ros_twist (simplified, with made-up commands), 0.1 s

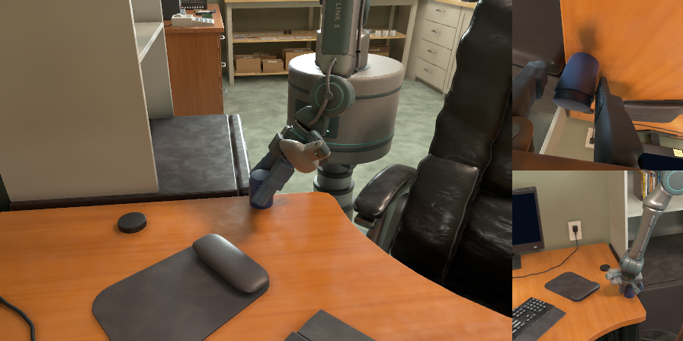R 567 112 32, 39 -37 -84, 70 71 1, 74. Camera 1096 528 468, -68 -55 -48, -63 78 -1

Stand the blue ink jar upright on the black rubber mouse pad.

twist: {linear: {x: 0.000, y: 0.000, z: 0.000}, angular: {x: 0.00, y: 0.00, z: 0.00}}
gripper: {position: 0.043}
